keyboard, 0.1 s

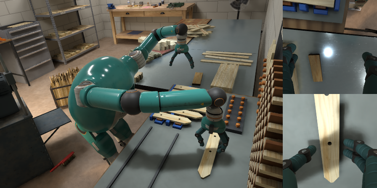R 230 635 624, 0 100 0, 89 0 -46, 54, tips 0 -36 145, 12 35 147, -12 34 147. L 220 547 1288, 0 100 0, -90 0 43, 126, tips 0 75 145, 12 -74 147, -12 -74 147. Base. Camera 691, -5 50 86, 100 9 0

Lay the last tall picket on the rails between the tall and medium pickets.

R> f7
